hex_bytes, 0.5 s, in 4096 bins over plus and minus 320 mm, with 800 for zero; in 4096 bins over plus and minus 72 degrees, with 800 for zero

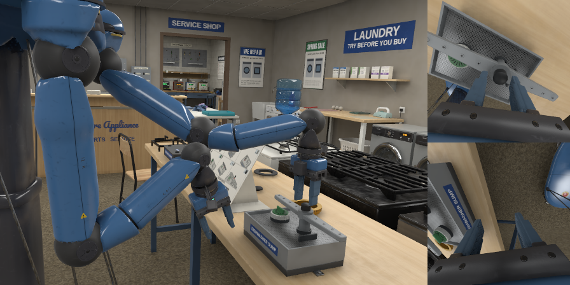R 29 404 891, 30 93 24, -88 36 -30, 60. L 280 337 964, 1 100 -1, 60 -1 -80, 42. Base. Camera 510, 1 19 98, 100 -4 0

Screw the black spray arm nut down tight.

8008008008008008005D16DF6C479F6E38DB6AD5E0800800800
